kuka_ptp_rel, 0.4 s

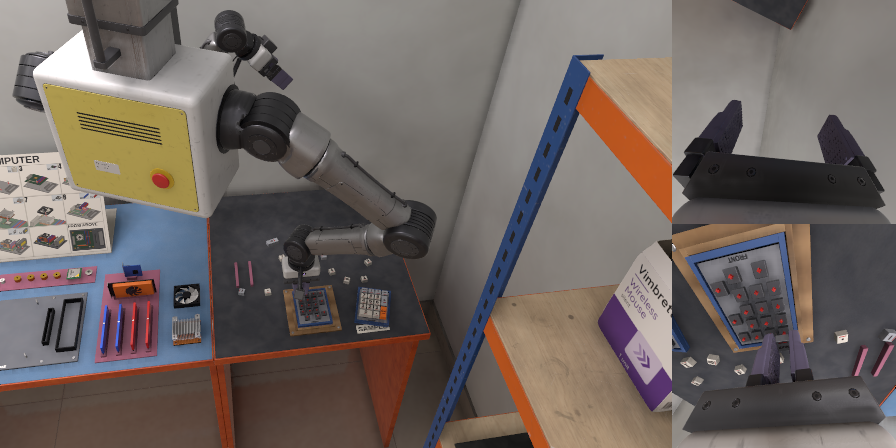R joints 8 57 -82 115 17 -60 53, 147 -277 59, 0 0 -100, -40 91 0, 15. L joints 45 -5 -45 115 30 -102 17, 456 -118 517, 42 -53 -74, 78 62 -1, 94. Torso joints 589. Base. Camera -838 -524 1298, 71 12 -70, 23 -97 7

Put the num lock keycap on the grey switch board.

R: PTP_REL {A1 0.88, A2 -1.16, A3 -1.62, A4 -2.73, A5 -0.32, A6 1.73, A7 0.53}
R: GRIP(10.6)
L: PTP_REL {A1 -0.12, A2 0.05, A3 -0.07, A4 0.01, A5 -0.07, A6 0.11, A7 -0.01}
SET_torso({t1 1.0})
